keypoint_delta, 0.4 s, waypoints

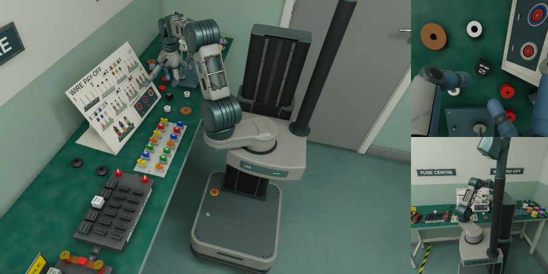R -127 762 1153, 0 100 0, -51 0 86, 42, tips 0 -31 157, 124 0 138, 0 31 157, -124 0 138. Base. Camera 869, 3 70 71, 100 -5 0

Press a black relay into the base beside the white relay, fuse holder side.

R494521495532499530469499468t500500499i499500500m500500500r500500500 B500500500
